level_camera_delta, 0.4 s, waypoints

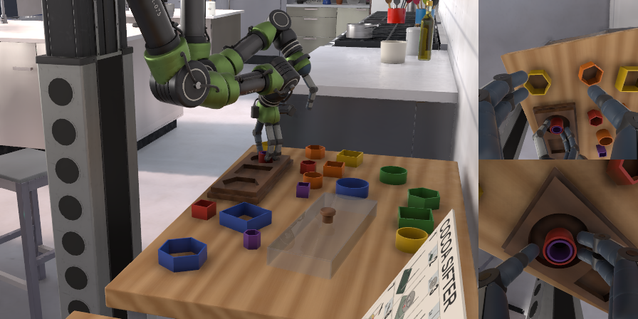R 75 470 1596, -1 100 -1, 43 0 -90, 47, tips 0 -32 145, 12 31 146, -12 31 147. L 168 366 1768, 0 100 0, 84 0 -54, 74, tips 0 46 146, 12 -45 147, -12 -45 147. Base. Camera 1336, 0 29 96, 100 0 0

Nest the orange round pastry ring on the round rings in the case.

R500480499500500500501t500499500i500500500m500501500 L500500500500500500499t500500500i500500500m500500500 B500500500
